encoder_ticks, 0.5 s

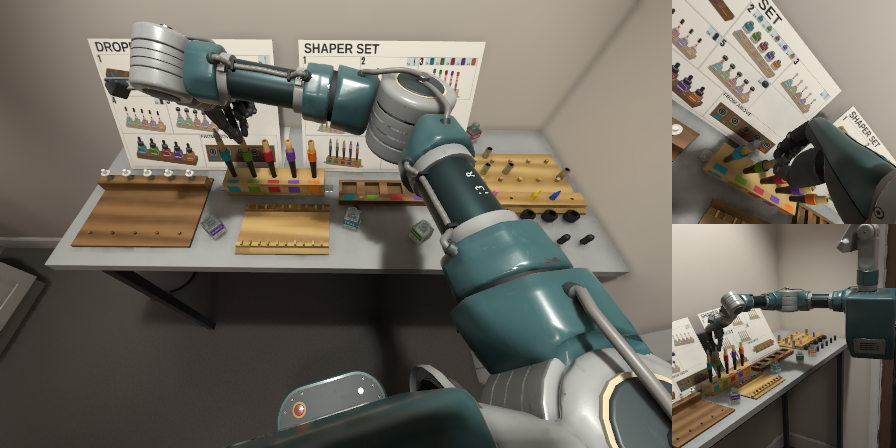R joints 88 7 -81 80 45 -101 78, 627 63 174, 0 -14 -99, 96 -28 4, 3, tips 15 37 125, 24 56 126, 6 54 125, -10 42 59, -21 41 54. Torso joints 648. Base. Camera 123 -19 537, 53 -14 -83, -25 -97 0
3048,2131,1132,2953,2565,894,2938,3,15,37,125,24,56,126,6,54,125,-10,42,59,-21,41,54,648,0,0,2048

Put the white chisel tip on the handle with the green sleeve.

3045,2130,1129,2953,2558,894,2947,1,15,38,125,24,56,126,7,54,125,-10,42,59,-21,41,54,648,0,0,2048
